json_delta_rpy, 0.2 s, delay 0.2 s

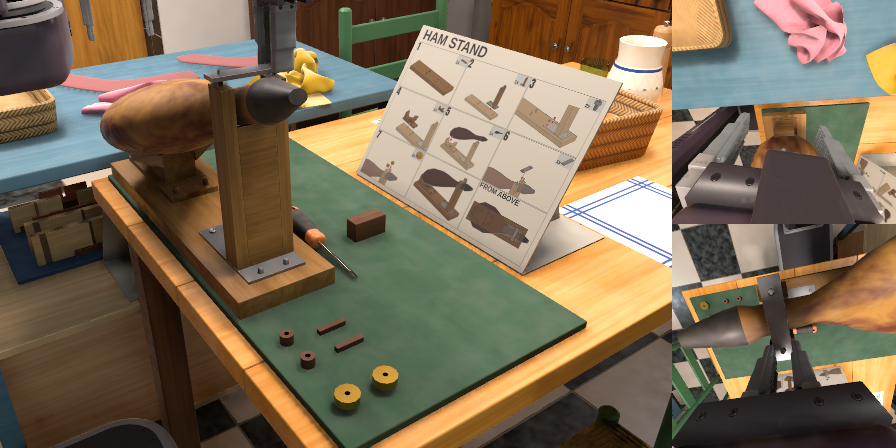R 364 -202 1081, -4 0 -100, -2 100 0, 23. L 325 332 1017, 0 0 -100, 97 -24 0, 94. Base. Camera -22 -930 1310, 47 73 -50, 84 -55 -1

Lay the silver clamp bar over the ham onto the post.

{"right": {"position": {"x": -0.2, "y": 0.1, "z": -4.5}, "grip": 0.00}}
